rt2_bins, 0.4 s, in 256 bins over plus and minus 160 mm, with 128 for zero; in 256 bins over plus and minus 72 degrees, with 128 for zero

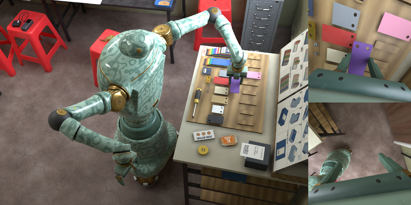R 317 -474 228, 0 0 -100, 0 -100 0, 110. L 494 347 67, 1 0 -100, 94 34 0, 51. Base. Camera 871 -901 1701, -36 45 -82, 85 51 -9

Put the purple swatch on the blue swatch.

0 128 128 128 128 128 128 0 94 165 133 129 128 60 158 128 128 128
